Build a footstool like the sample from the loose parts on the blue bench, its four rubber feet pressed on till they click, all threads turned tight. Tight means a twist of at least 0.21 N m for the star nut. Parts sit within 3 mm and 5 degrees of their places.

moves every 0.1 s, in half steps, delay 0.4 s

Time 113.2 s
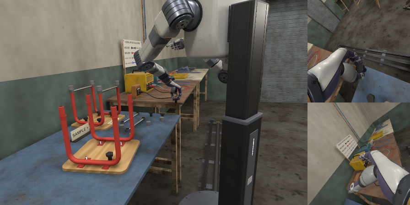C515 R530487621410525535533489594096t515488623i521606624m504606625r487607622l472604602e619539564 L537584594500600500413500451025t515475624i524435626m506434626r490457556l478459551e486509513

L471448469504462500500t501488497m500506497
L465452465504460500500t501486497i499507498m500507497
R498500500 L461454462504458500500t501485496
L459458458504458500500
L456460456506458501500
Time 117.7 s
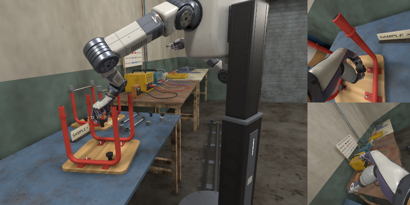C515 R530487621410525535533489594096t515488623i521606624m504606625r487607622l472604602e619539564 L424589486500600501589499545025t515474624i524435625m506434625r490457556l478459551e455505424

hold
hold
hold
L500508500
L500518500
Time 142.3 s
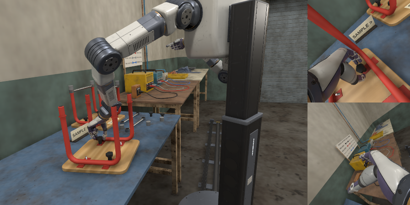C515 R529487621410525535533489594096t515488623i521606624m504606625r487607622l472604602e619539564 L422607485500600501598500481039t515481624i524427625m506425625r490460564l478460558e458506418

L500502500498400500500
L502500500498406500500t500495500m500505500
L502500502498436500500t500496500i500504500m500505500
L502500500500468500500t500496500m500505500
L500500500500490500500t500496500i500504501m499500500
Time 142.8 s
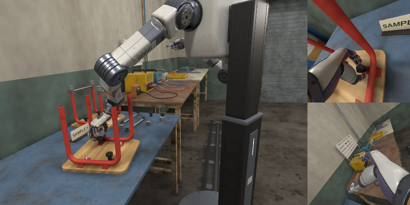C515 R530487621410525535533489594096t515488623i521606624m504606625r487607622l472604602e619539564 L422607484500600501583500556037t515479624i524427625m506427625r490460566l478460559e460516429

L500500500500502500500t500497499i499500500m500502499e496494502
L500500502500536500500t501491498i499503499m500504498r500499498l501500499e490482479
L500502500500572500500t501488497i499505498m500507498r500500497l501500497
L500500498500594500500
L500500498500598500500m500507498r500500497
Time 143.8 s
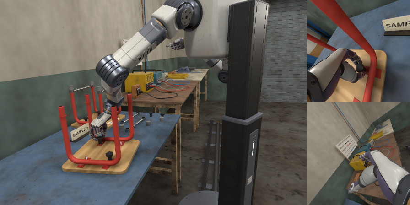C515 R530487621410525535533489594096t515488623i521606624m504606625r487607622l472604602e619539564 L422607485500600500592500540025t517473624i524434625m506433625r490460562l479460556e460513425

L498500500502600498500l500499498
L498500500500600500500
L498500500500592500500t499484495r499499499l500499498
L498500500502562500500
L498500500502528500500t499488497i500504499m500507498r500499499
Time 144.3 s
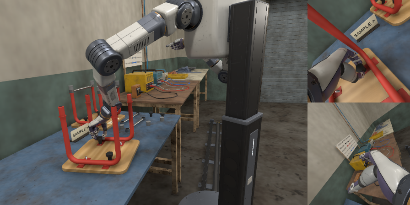C515 R530487621410525535533489594096t515488623i521606624m504606625r487607622l472604602e619539564 L422607485500600500593500463024t516473624i523434625m506433625r490460559l479460553e457502416

L498500500502508500500t500496499i500501500m500502499r501500500l500500501
L498500502500504500500t500501500i500499500m500499500r501501501l500501501
Lt500503500i500497500m500497500
L498500502500496500500t500505500i500495500m500495500
L498500500500464498500t499506500i500494500m500494500r500501502l501502502e509510493
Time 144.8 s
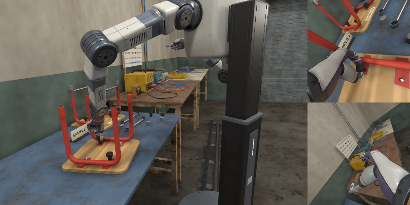C515 R530487621410525535533489594096t515488623i521606624m504606625r487607622l472604602e619539564 L422607484500600500553500415024t516473624i523434625m506433625r490459557l478458551e454496415

L500500500500428498500t498506500m500496500r499499505l501501505e515522491
L498500500500404500500t499502500i500498501r499499505
L496498500500400502500t499500500i500499501m499497500r499500504l500500504
L500502500500398500500r500501503l500501502e510544527
L500500500498400500500r500501503l500500502
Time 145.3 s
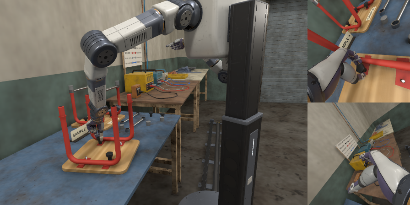C515 R530487621410525535533489594096t515488623i521606624m504606625r487607622l472604602e619539564 L422607485501600500564500423036t516479624i524428625m507429625r491460559l478460553e455498414

L500500502498400502500l500500502
L500500500498400502500
L500502498498400500500
L500500500498400500500t500495500i500506500m500505500e512548565
L500500500498400500500
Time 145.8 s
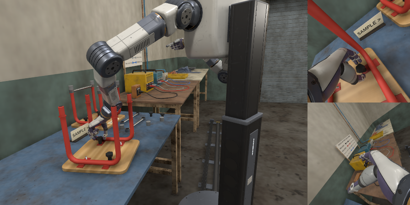C515 R529487621410525535533489594096t515488623i521606624m504606625r487607622l472604602e619539564 L422607485500600501600500490039t515480624i524426626m506426625r490460565l479461558e458506418

L500500502498406500500t500495500i500506500
L502500500498438500500t500496500i500506500m500505500
Lt500496500i500506500m500505500
Lt500496500i500501499m501500500
Lt500494499i499504499m500501499
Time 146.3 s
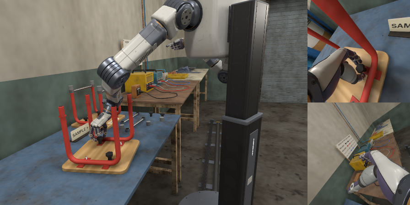C515 R530487621410525535533489594096t515488623i521606624m504606625r487607622l472604602e619540564 L422607484500600500572500570032t515477624i524431626m506429625r490460566l478461559e462519432

Lt501489497i499506498m500504498r500500497l501500497
Lt501488497i499508498m500506498
L500500500500508500500t501488497i499510498m500507498r500500497
L500500500500544500500r500500497l501499498
L500500500502586500500i498509498r500500497l501499498e483462440
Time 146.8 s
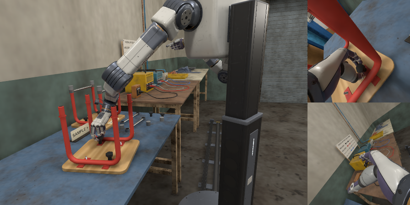C515 R530487621410525535533489594096t515488623i521606624m504606625r487607622l472604602e619540564 L422607484500600500550500587027t515474625i524433626m506431625r490460566l478461559e463522438

L500500500502612500500l500500498
L500500500500618500500t501488497m500505499r500500497l500500498
L500500500500616500500t501486496m500505498l500500498
L500500500500616498500t501484495i499510497m500506498r500499497l500499498
L500500500500616498500t501482495m500507498l500499498e482436454
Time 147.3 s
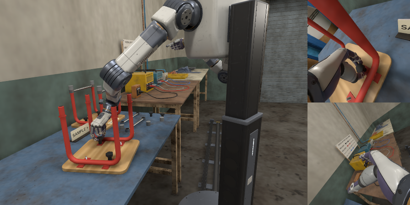C515 R530487621410525535533489594096t515488623i521606624m504606625r487607622l472604602e619539564 L422607484499600500573501569024t515473624i525435626m506433625r490460561l479460555e462519432

L500500500502616500500
L500500500502616500500i498510497r500499499l500499499
L500500500502610498500l500499499
L500500500500574498500
L498500500500532500500t501487497i498508498m500506498r500499499
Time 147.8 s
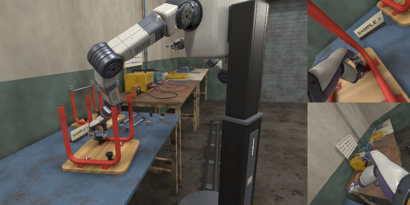C515 R530487621410525535533489594096t515488623i521606624m504606625r487607622l472604602e619540564 L422607484500600499596500473024t515473624i525435626m506433625r490460558l479459552e458504417

L500500502500508500500t500496499i500503499m500502499r499500500
L500500500502504500500t500501500i500499500m500499500r500501500l500500501
Lt500503500i500497500m500496500r500501501
L500500500500496500500t500504500i500495500m500495500
L498500502500464500500t500507500i499490499m500492500r500500502l500501501
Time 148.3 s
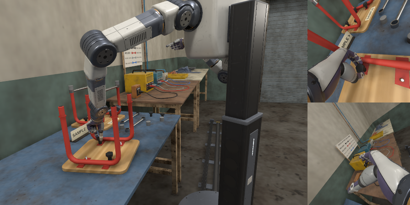C515 R529487621410525535533489594096t515488623i521606624m504606625r487607622l472604602e619540564 L422607484500600500553500415024t515473624i524435626m506433625r490459557l478458551e454496415

L500500502500428500500t500505500i499493499m500496500r500499504l501503503e517524491
L498500500500404500500t500502500i499496500m500497500r500501505l500501503
L494498501500400500500m500498500l501502504
L498502500500400500500i500501500r500500502l501500505
L498500500498400500500m501500500r500500502l501501504e511548537
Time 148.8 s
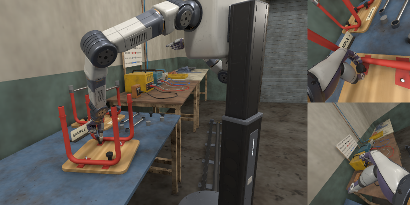C515 R530487621410525535533489594096t515488623i521606624m504606625r487607622l472604602e619540564 L422607485500600501559501419034t515478624i524429626m506429625r490459558l478458552e455497414

L500500500498400500500m500501500r500500502l500500502
L500498500498400502500r500500502l500500501
L500500500498400500500r500500502
L498500500498400500500t500495500i500504500m500505500e512550567
L498500502498398500500
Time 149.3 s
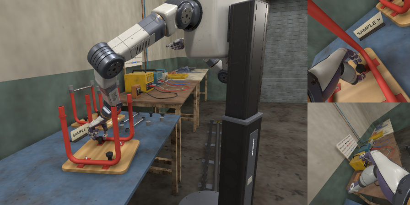C515 R529487621410525535533489594096t515488623i521606624m504606625r487607622l472604602e619539564 L422607484500600501600500490039t515480624i523426625m506425625r490460563l479461558e459507418

L500500502498406500500i500504500m500505500
L502500502498436500500t500496500i500504500m500505500
L502498500498470500500t500496500i500504500m500505500
L500498500500490500500t500496500i500504500m500499500
L500500500500502500500t500498499i500501500m500502499
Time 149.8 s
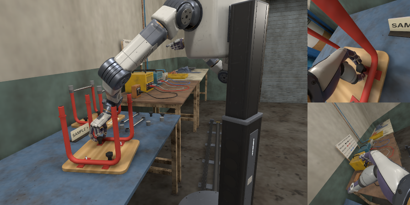C515 R530487621410525535533489594096t515488623i521606624m504606625r487607622l472604602e619539564 L422607484500600500571500570032t515477624i524429625m506430625r490460566l479461559e463520432

L500500500500534502500t501491498i499503499m500505498r500500499l500500499
L500500500500572502500t502486496i499506498m500509497r500500497l501500497e484470448
L498500500500594500500t501489497i499506498m500506498
L498498500500600498500t500489497m500506498r500500497
L498498500500600500500t500488497i500506499m500506498r500500497l500500498
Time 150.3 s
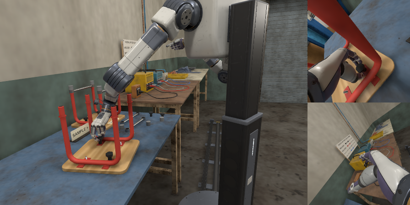C515 R530487621410525535533489594096t515488623i521606624m504606625r487607622l472604602e619539564 L422607484500600500548500588027t515474625i524432626m506432625r490460566l479461559e464523439

L500498502502598500500t501485497m500507498l500500498
L500498502502598500500t501484496i499507499m500508498r500500497l500500498e484442450
L500498502502598500500t501483495i499507498r500500497l500499498
L498498502502598500500m500508497l500499498
L500500502500598498500r499499498l500499498
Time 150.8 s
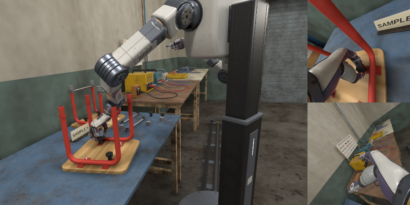C515 R530487621410525535533489594096t515488623i521606624m504606625r487607622l472604602e619540564 L422607484500600499595500530025t515473624i523433625m506434625r491460562l479461556e461514424

L500500502500598498500
L500498502502592498500
L500498502502562500500r500499499l500499499
L500498502502528500500t500487497i499505499m500506498
L500498502502508500500t500496499i500502499m500502499
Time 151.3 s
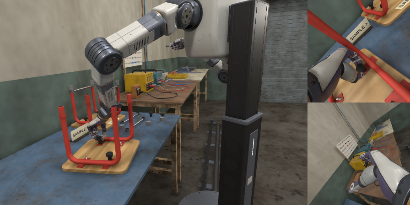C515 R530487621410525535533489594096t515488623i521606624m504606625r487607622l472604602e619539564 L422607484500600499585500447024t516473624i524433625m506434625r490460558l479460553e457501414

L500500502500504498500t500501500i500499500m500499500r500501501l500501501
Lt500503500i500497500m500497500
L502500502500496500500t500505500i500495500m500495500
L502500500500464500500t499505500i500494500m500492500r500500503l501501503e513514487
L500500500500428500500i500496500m500495500r500500504l501501504
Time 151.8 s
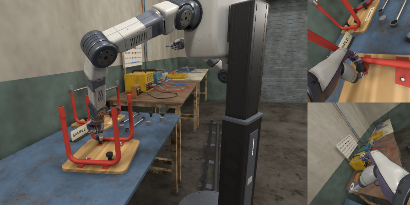C515 R530487621410525535533489594096t515488623i521606624m504606625r487607622l472604602e619539564 L422607484499600500552501415025t516474624i524433625m506434625r490459557l478459552e454496415

L498500500500406500500r500501504l500501503e520536496
L494498497500398502500m500496500r500499504l500500502
L500502500500398500500t500499500m500498500r500499504l500500502
L500502500498400500500t500499500m500499500e513550535
L500500500498400500500m500501500r500500502l500500502
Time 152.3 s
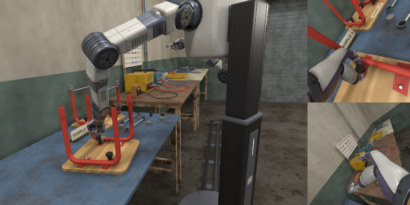C515 R530487621410525535533489594096t515488623i521606624m504606625r487607622l472604602e619539564 L423607485500600500570500428037t515480624i524427625m507429625r490460560l479461555e456498414

L500498502498400502500
L502500500498400500500l501500502
L502502500498400500500t500495500i500504500m500505500e514550567
L500502500498400500500
L500500502498406500500t500495500m500505500
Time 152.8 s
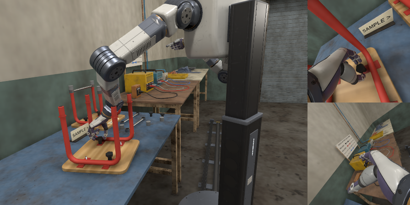C515 R530487621410525535533489594096t515488623i521606624m504606625r487607622l472604602e619539564 L421607484500600501600500508039t515480624i524427625m506425625r490459565l478461558e460510420

L502500502498438500500t500496500i500503500m500505500
Lt500496500i500503500m500505500
Lt500501500i500503501m500499500
Lt500497499i499500500m500502499
Lt501490497i499502499m500505498r500500498l500500498
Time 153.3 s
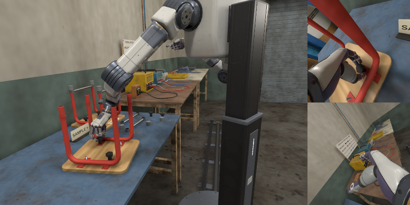C515 R530487621410525535533489594096t515488623i521606624m504606625r487607622l472604602e619539564 L422607484500600500559500580030t515476624i524430625m506431625r490460566l479461560e464522435

L500502500500522500500t502484495i499505498m500508497r500500497
L498500500500558500500t501488497i499505499m500506498l501500497
L498500498502588500500r500500497l501500497e481460436
L498500500502600500500t501488497m500506498r500500497
L498500500500602500500t501486497i500506499m500507498l500500498
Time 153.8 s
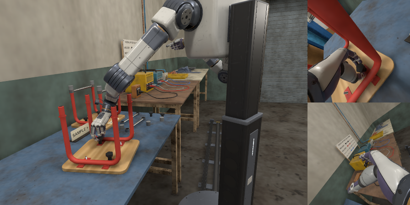C515 R530487621410525535533489594096t515488623i521606624m504606625r487607622l472604602e619539564 L422607485500600500550501586027t515474624i524431625m506432625r490460565l479461560e465524438

L498500500500600500500t501484496i500506498r500500497l500500498
L498500502500600498500l500500498
L500500502500602498500r500499497l500499498e482440456
L500500502502602500500l500499498
L500500502502602500500
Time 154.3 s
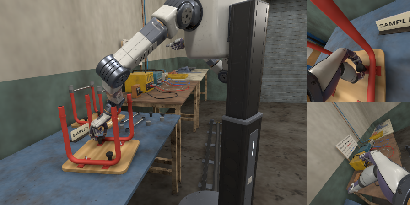C515 R530487621410525535533489594096t515488623i521606624m504606625r487607622l472604602e619539564 L422607484499600500594501534025t515473624i523432625m506433625r490460561l479461555e461515424

L500500502502580498500r499499498l500499498
L500500502502544498500
L500500502502514500500t500492498i500503499m500504499r500499500l500499500
L500500502500504500500t499500500i500501500m500501500r501501501l500501501
L500502502500502500500t500502500i500498500m500498500l500501501
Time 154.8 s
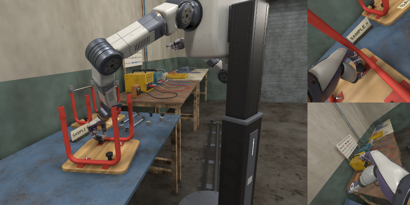C515 R530487621410525535533489594096t515488623i521606624m504606625r487607622l472604602e619539564 L422607484499600499581500442025t515473624i524433625m506433625r491459557l479460552e457500414

L500502502500502500500t500504500i500496500m500496500
L502502502500478500500t500504500i500495500m500495500
L500500502500432500500i500498500e509526507
L502500500502396500500
L500500500500382500500t500501500i500500501m500498500r499501502l500500502
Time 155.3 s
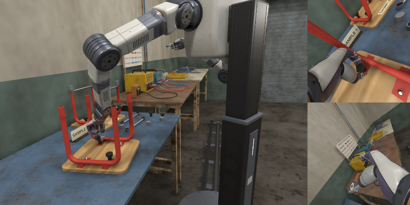C515 R530487621410525535533489594096t515488623i521606624m504606625r487607622l472604602e619539564 L422608484500600500573500432028t515476624i524432625m506432625r491459557l478460552e457499414

L500502498500382500500t500501500i500499501r499499505l500500503e518562550
L498500500498380500500r499500505l500501503
L498500500498380502500i500499500r500501504l501502503
L500500500498380500500i500499500r500501503l501502503e519562582
L502500498498380500500t500495500i500506500m500505500r500500504l501500504
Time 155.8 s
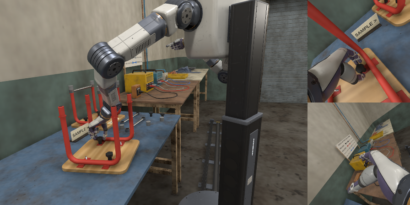C515 R530487621410525535533489594096t515488623i521606624m504606625r487607622l472604602e619540564 L422608485500600501599500485036t515479624i524428625m506428625r491460558l478460552e460507417

L500498500498380500500i500505500
L502500500498404500500t500495500i500506500m500505500
L502500500498446500500t500496500i500506500m500505500
L500500500498480500500t500496500i500501500m500502500
L500500500498492500500t500498499i499502499
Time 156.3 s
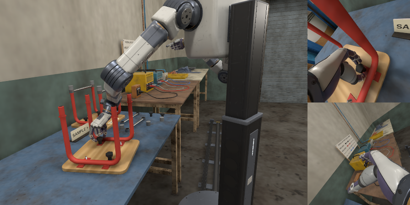C515 R530487621410525535533489594096t515488623i521606624m504606625r487607622l472604602e619539564 L422608485499600501563500577036t515479624i524428626m506427625r490460564l479462558e464522434

L500500500500520500500t501491498i499505498m500504498r500500498l500500499e493492485
L500500500500566500500t502485496i499508498m499507497r500500497l500500497
L500500500500602500500t502484496i499510498m499508497
L500500500500618500500t502484496m500508497r500500497e481454414
L500500498500618500500t501484496r500500497l501499498
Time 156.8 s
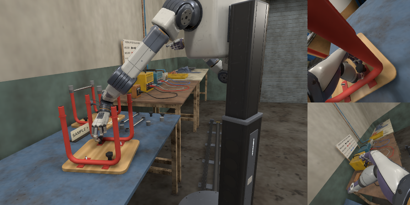C515 R530487621410525535533489594096t515488623i521606624m504606625r487607622l472604602e619539564 L422608484499600500522500597027t515475625i524433626m507432626r490460566l479461560e466526445

L500500500500618498500l501499498
L500500500500618498500r500500497l501499498
L500500500502618500500r500500497l500500498e479432440
L500500500502618500500
L500500500500618498500r500499497l500500498
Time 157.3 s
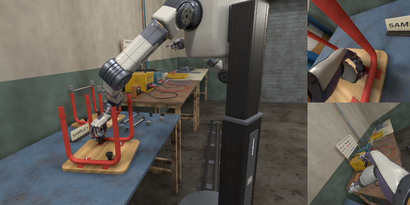C515 R530487621410525535533489594096t515488623i521606624m504606625r487607622l472604602e619539564 L422608484499600500586501551025t515473624i524434626m506433625r490460562l479461556e463518428

L500500500500594498500
L498500500502552500500
L498500500502518500500t501492498i499504499m500504499
L500500500502504500500t500499500i499500500m500500501r500501501l500500501
L500500502500502500500t500502500i500498500m500498500
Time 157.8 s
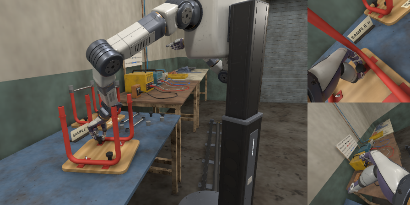C515 R530487621410525535533489594096t515488623i521606624m504606625r487607622l472604602e619539564 L422608484500600499588500452024t515473624i524434626m507433625r490460559l479460553e458502414

L500500502500502500500t500504500i500496500m500496500
L498500502500478500500t500506500i500492500m500493499r500500502l500500502
L498500500500432500500t500506500i500494500m500495500r500500503l500500503e509526507
L500500502500396500500t500503500r500501503l500500503
L500500500500384500500r500500502l500500503
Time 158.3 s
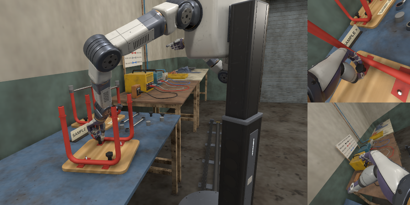C515 R530487621410525535533489594096t515488623i521606624m504606625r487607622l472604602e619539564 L422608484500600500573500432027t515475624i524433626m507432626r490460558l479460553e457500413

L500500500500382500500r500500502e518564550
L500500500500380500500r500500502l500500502
L500500500498380502500r500500502
L500500500498380500500r500500502e519560584
L500500502498380500500t500495500i500506500m500505500r500499503l501501502
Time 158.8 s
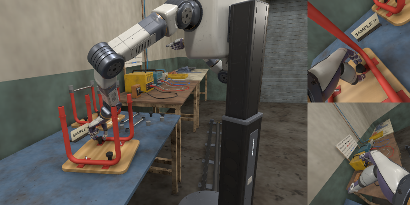C515 R530487621410525535533489594096t515488623i521606624m504606625r487607622l472604602e619540564 L422608485500600501599500484040t514481624i524426626m507426625r490461562l478460556e460507417

L498500502498382500500
L502500500498406500500t500495500i500506500m500505500
L502500500498448500500t500496500i500506500m500505500
Lt500496500i500504500m500505500
Lt500496500i500501500m500501500
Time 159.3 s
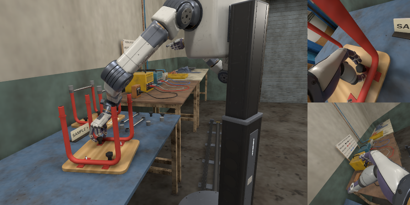C515 R530487621410525535533489594096t515488623i521606624m504606625r487607622l472604602e619539564 L422608484499600501563499577038t515480624i524427626m507426625r490460565l478460559e464522434

Li499504499m500502499
L500500502500508500500t501491498i499507498m499505498r499500498l500500498
L500500500500546500500t501485496i498511497m499509497r500500497l500500497e489486465
L500500500500586500500t502484495i498511497m499509497l501500497
L500500500500610500500t501483495i498512497m500510497r500500497l501500497
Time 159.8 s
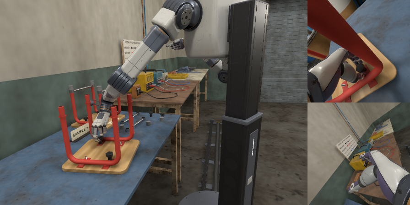C515 R530487621410525535533489594096t515488623i521606624m504606625r487607622l472604602e619539564 L422608484499600500525500597027t515474625i524433626m507432626r491460566l479461560e467526444

L500500500500616500500r500500497
L500498500500616500500l500500498e479442422
L500500500500616498500r500500497l500500498
L500500500500616498500
L500498500502614500500i499510497r500500497l500499498
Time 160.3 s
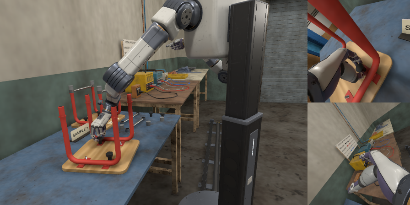C515 R530487621410525535533489594096t515488623i521606624m504606625r487607622l472604602e619539564 L422608484499600500569501573024t515473624i524434626m506433625r490460563l479461557e464522433

L500500500502614500500e481438462
L500500500502608498500
L500498500500572498500r499499498l500499498
L500498500502530500500t501487497i499507498m500507498r500499499l500499499
L500500500502508500500t500496499i499503499m500502499l501500500
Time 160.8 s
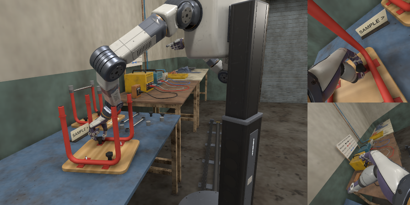C515 R530487621410525535533489594096t515488623i521606624m504606625r487607622l472604602e619539564 L422608484499600500598500480024t515473624i524435626m506433625r491460559l479461554e460507416

Lt500501500i500499500m500499500r500501501l500501501
L500500502500502500500t500503500i500497500m500497500r500501501
L500500502500496500500t500505500i500495500m500495500
L498500502500456500500t500507500i500491500m500493500r500500503l500500503
L498500500500412500500t500505500i499494500m500496500r500500504e513536513
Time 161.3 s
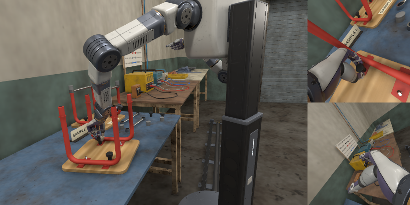C515 R529487621410525535533489594096t515488623i521606624m504606625r487607622l472604602e619539564 L422608484500600500574501432025t515474624i524435626m506433626r490459557l479459552e457500413

L500500500500388500500t500502500r500501504
L500498502500380500500r500499504l500500502
L500500500500380500500r500499504
L500500500498380500500l500500502e518566570
L500502498498380500500
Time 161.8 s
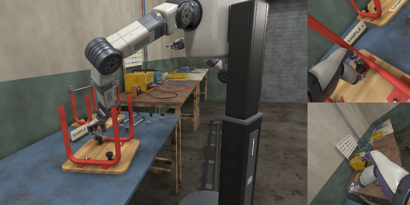C515 R530487621410525535533489594096t515488623i521606624m504606625r487607622l472604602e619539564 L422608484500600500589500455040t515480624i524426626m506426626r490460560l478460555e458503414

L500500500498380500500t500495500i500506500m500506500l501501503
L500500500498380500500e516548592
L500498502498388500500t500495500i500507500m500506500
L500500500498424500500t500496500i500507500m500506500
L502500500498464500500t500496500i500507499m500501499
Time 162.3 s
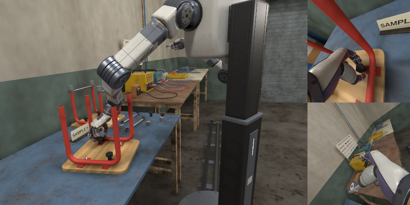C515 R530487621410525535533489594096t515488623i521606624m504606625r487607622l472604602e619539564 L422608485500600501584500554040t515480624i523426626m506426626r490459565l478460557e463519428

L502500500498488500500t500496500i500502499m500501499
L502500500500502500500t501494498i499504498m500504498l500500499
L500500500500538500500t502488497i499508498m500508498r499500497l500500498
L500500500500578500500t502484495i498512497m500510497l501500497
L500498500500602500500t501487497i499510498m500508498e484466424
